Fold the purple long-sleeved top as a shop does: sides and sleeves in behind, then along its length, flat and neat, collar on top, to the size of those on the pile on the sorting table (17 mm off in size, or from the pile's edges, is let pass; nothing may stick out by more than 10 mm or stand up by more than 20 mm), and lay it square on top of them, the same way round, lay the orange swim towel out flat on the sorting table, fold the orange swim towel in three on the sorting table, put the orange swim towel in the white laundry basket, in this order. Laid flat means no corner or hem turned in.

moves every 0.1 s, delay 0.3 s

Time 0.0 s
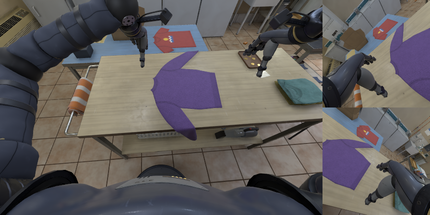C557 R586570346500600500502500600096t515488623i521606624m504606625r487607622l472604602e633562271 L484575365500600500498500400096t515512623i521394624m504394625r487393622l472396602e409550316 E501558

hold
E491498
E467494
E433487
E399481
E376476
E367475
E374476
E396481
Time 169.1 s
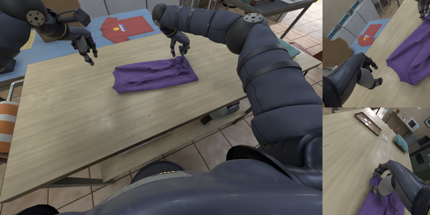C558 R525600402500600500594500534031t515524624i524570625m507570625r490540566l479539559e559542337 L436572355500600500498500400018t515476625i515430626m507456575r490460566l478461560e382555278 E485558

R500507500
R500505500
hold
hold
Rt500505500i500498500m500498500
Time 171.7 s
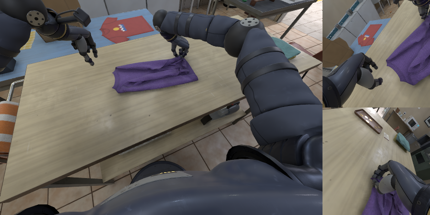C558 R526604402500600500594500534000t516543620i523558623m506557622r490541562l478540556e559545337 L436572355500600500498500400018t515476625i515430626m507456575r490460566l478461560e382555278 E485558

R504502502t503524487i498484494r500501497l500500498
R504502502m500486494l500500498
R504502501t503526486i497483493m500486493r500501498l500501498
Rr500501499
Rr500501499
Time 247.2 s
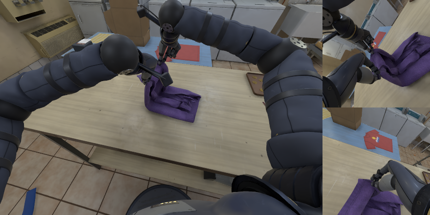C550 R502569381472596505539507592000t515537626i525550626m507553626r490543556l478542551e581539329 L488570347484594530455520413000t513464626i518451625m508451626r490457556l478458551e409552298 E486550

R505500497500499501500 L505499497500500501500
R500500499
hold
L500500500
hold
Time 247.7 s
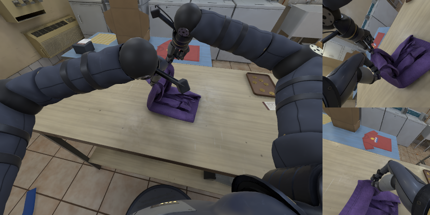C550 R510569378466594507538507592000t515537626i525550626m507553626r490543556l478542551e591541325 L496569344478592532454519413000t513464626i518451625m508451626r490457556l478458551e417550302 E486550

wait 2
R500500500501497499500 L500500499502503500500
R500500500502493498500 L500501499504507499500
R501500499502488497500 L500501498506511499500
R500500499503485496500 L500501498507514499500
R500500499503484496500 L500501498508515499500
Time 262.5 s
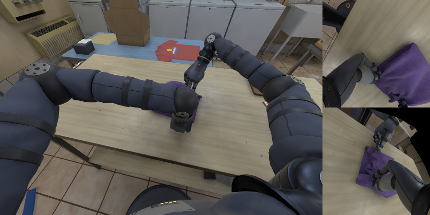C550 R541601368494600503437499422000t516537626i525549625m507552626r490543556l478542551e596562322 L523603329533555576523417551000t516464626i522453625m508452625r490457556l478458551e439543306 E486550

R500498501t500494499i500512500m500511500r500498509l501498507 L500498499t499505499i501486502m502484501r500501506l501502505
Rt500493499i499509499m500511500r500499507 Lt499507499i501484500m501485501r500501505l501501507e501505500
Rt500492499i499510499m500508500l500500504 Li500489499
Rt500497500i500504500m500502500r500500502 L500500500499500500500t500503500i500495499m500498500r500500502l500501502
L500500500r500500502l500500501
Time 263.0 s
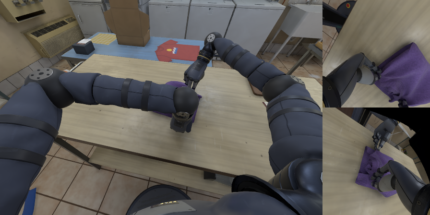C550 R541600368494600502437498422001t515538625i524553626m506555625r490541559l479540554e596562322 L523602329533556576523417551000t515462625i523449626m506448624r490458558l478460554e438546307 E486550

R499500500l500500501 Lr500500502
Ri500499500 Lr500500502
hold
Lr500501501
Lr500501501
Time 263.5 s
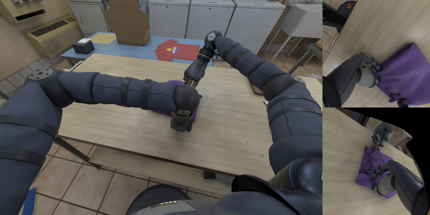C550 R541599368494600502437498422017t515531624i524563625m506563625r490541566l479539559e596561322 L523601329533556576523417551017t515469624i524437625m506437625r490459564l479461559e438546307 E486550

L499499499
R501498500500501500500 L499499497e498503500
R502495501500502500500 L498498495e497508501
R502491502500503500500 L496498492500500499500e495512501
R502490503500504500500 L495497490500499499500e494509500
R502491503500504500500 L494498488500499499500
R503488503500504500500 L495496490500499499500
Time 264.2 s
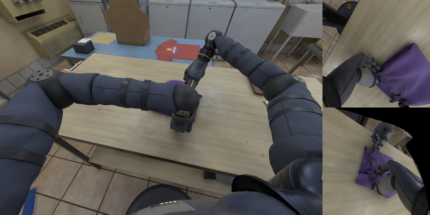C550 R541599368494600502436498423017t515531625i524562625m506563625r490541566l479539560e596561322 L522602327533556576523417551017t515469624i524437625m506437625r490460566l479461559e438548307 E486550

R502491502500503500500 L496497492500499499500
R501494501500502500500 L498498493
R500497501
L499499499
hold
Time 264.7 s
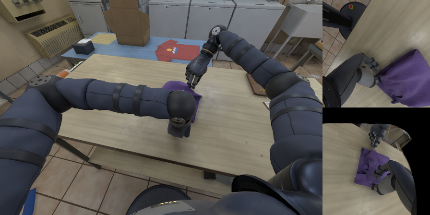C550 R543594370494600503431498427017t515531625i524562625m506563625r490541566l479539560e597559322 L520600322534556576520417552017t515469624i524437625m506437625r490460566l479461559e435550306 E486550

L500500500
Rt500496500i500505500m500504500 L500500500499499499500t500504500i500496500m500495500
R500498500500502500500t500488500i500513500m500512500 L499498499497497497500t500512500i500488500m500487500
R500497501500503500500 L497495498495495495500
R499495502500504500500 L496492497493492492500
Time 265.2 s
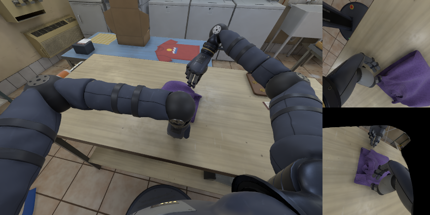C550 R543593370494600503431498428017t515531625i524562625m506563625r490541566l479539560e597559322 L519600321534556576520417552017t515469624i524437625m506437625r490460566l479461559e435550306 E486550

R498493503500506499500i500502500 L495490496491489490500
R498492503499506499500 L494490496489488489500
R499493503499506500500 L494490497489488489500
R499493503500506500500 L494491498490488489500
R498493502500506500500 L495492498490489489500
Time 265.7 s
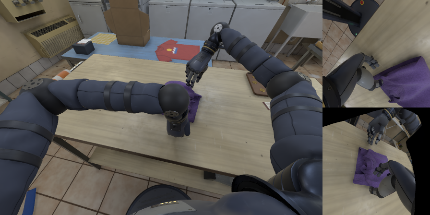C550 R542591371495600503426498432041t515519625i524575625m507575625r490541566l479539560e597558322 L518597320531560574504422562041t515481624i524425625m506425625r490460566l479461559e430553306 E486550

R498494502500506500500 L495492498490489489500
R498494503499506499500 L495493500490488489500
R498494503499506499500 L495493501490487489500
R497495503500506500500 L495494501490486490500
R498496502500506500500 L495495502491486491500
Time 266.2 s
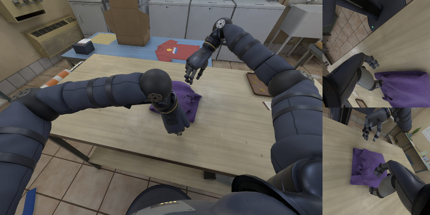C550 R542588372495600503419498441041t515519624i524575625m507575625r490541566l479539560e597557322 L515592319529568568475437574041t515481624i524425625m506424625r490460566l479461559e422558303 E486550

R498496502499506500500 L496495502492485492500
R498497502499506500500 L495495502492485492500
R497498503500506500500 L495494502492485492500
R497498502500506499500 L495495502491485492500
R497499502500506499500 L495495502491485492500
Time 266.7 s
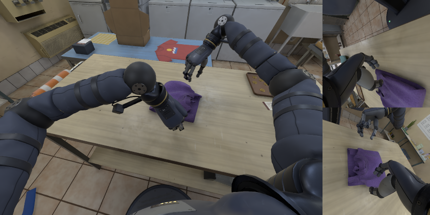C550 R541585374496600502413498451041t515519625i524575625m507575625r490541566l479539560e597556322 L512590319524574562446457572041t515481624i524425625m506424625r490460566l479461559e416564300 E486550

R497499502500506500500e503498498 L494496502492485492500
R497500502500506500500 L494495503492485492500
R496499502500506500500 L494495502492485492500
R496499502500506500500 L494497502491485492500
R497499502500506500500 L494497503491485492500
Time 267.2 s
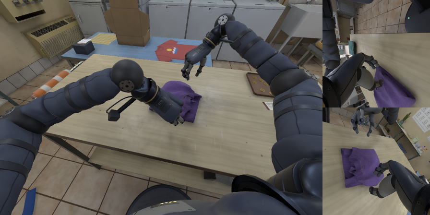C550 R539585375497600501408498461041t515519625i524575625m507575625r490541566l479539560e598556321 L509587320519581556423478559041t515481624i524425625m506424625r490460566l479461559e410568297 E486550

R497499502500506500500 L494497503492484492500
R496499502500506500500 L494497502492484493500
R496499503500506500500 L494497502492485492500
R497500503500506500500 L494498503492485492500
R496500502500506500500 L494499503492485492500
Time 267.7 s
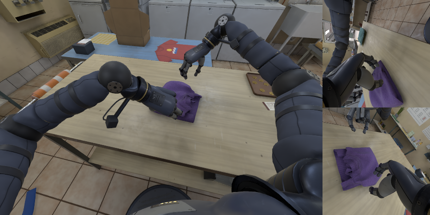C550 R537584376498600502404498471041t515519625i524575625m507575625r490541566l479539560e599556321 L506586321517586547407498536041t515481624i524425625m506424625r490460566l479461559e405572293 E486550

R496499502500506500500 L494500502492484494500
R496499502500506500500 L495500502493483496500
R496499502500506500500 L495499503494482497500
R496500502500506500500 L495499504494482497500
R495500503499506500500 L495500504494482497500
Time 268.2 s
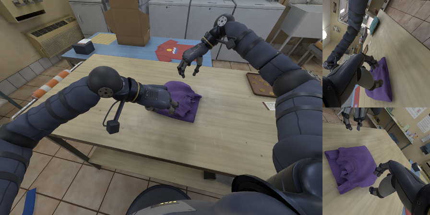C550 R535584378498600502402498482041t515519625i524575625m507575625r490541566l479539560e600556321 L503585322517591539401515507041t515481624i524425625m506424625r490460566l479461559e401576289 E486550

R495500503499506500500 L495500504494482498500
R495499503500506500500 L495499505494482498500
R496499502500506500500e503496498 L495499505494482498500
R495499502500506500500 L496500505494482498500
R495499502500506499500 L496499505494482498500
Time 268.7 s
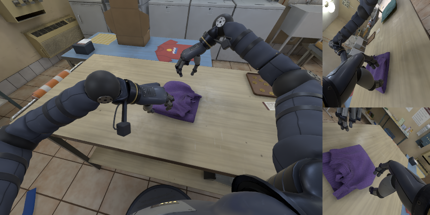C550 R533584379498600501400498493041t515519625i524575625m507575625r490541566l479539560e599556321 L500585324510594532406519473041t515481624i524425625m506424625r490460566l479461559e401577289 E486550

R494500502500506500500 L495499506494482497500
R495500502500506500500 L495500506494482497500
R495500502500506500500 L495500506494482498500
R495499503500506500500 L496500506494482498500
R494500503500506500500 L495500506494482498500
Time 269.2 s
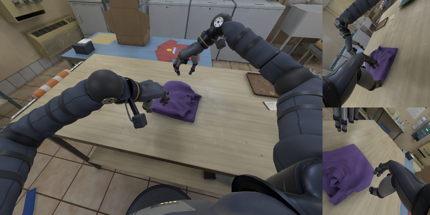C550 R530583380499600501400499504041t515519625i524575625m507575625r490541566l479539560e600555321 L497584327505597523421518441041t515481624i524425625m506424625r490460566l479461559e404577291 E486550

R494500502500506500500 L495500506494482498500
R494500502500506500500 L495499506494482498500
R494499502500507500500 L495500505494482498500
R494499502500506500500 L495500505496482499500
R494499503500506499500 L495500505497481500500
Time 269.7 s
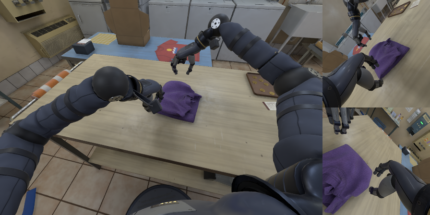C550 R527584382499600500401499516041t515519625i524575625m507575625r490541566l479539560e599554321 L494585330503599513446513417041t515481624i524425625m506424625r490460566l479461559e408577293 E486550

R493500502500506500500 L495500505497481500500e508490507
R493500502500506500500 L496501505497481500500e504479508
R494500502500506500500 L495501505498481501500e502471509
R494500502500506500500 L495501505498481501500e501471508
R493500502500506500500 L495501505497481501500e502471507
